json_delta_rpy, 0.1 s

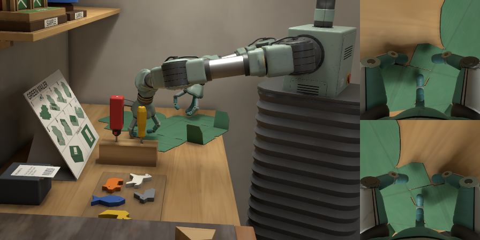R 649 -224 886, 30 26 -92, -79 -48 -39, 53, tips 0 -34 135, 30 17 135, -30 17 135. L 655 137 886, 30 -26 -92, 78 -49 39, 53, tips 0 34 135, 30 -17 135, -30 -17 135. Base. Camera -312 1636 1438, 45 -85 -27, -88 -48 5

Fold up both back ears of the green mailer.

{"right": {"position": {"x": 0.0, "y": 2.6, "z": -2.7}}, "left": {"position": {"x": -0.2, "y": -2.6, "z": -2.8}}}
